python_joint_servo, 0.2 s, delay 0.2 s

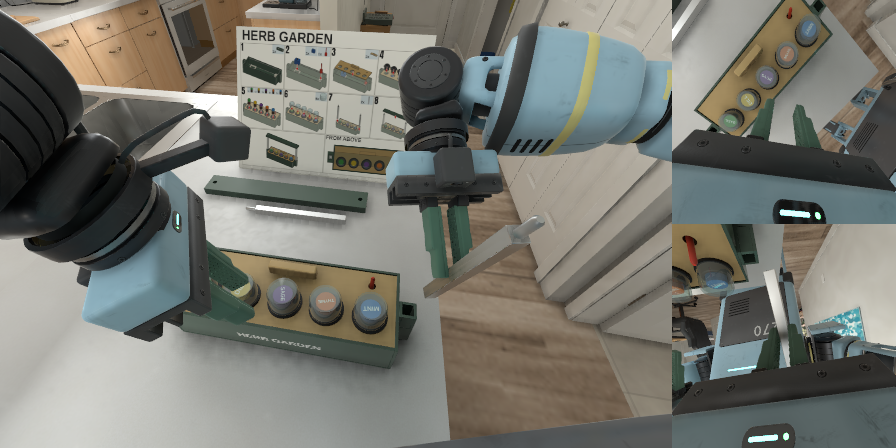R joints 126 33 -101 96 154 -109 71, 340 -145 1091, -86 5 -51, -5 -100 -1, 13. L joints 121 39 -71 135 103 -85 23, 327 74 1092, 9 -32 -94, -97 -25 -1, 28. Torso joints 431. Base. Head -6 47. Camera 180 -8 1341, 68 -7 -73, -10 -100 0
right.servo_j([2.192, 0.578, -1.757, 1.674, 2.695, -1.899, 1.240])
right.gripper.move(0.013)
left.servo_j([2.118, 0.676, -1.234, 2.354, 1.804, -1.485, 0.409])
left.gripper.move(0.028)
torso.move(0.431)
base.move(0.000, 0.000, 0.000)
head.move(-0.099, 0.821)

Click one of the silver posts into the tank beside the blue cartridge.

right.servo_j([2.089, 0.589, -1.775, 1.590, 2.861, -1.851, 1.309])
right.gripper.move(0.000)
left.servo_j([2.102, 0.664, -1.211, 2.374, 1.824, -1.461, 0.359])
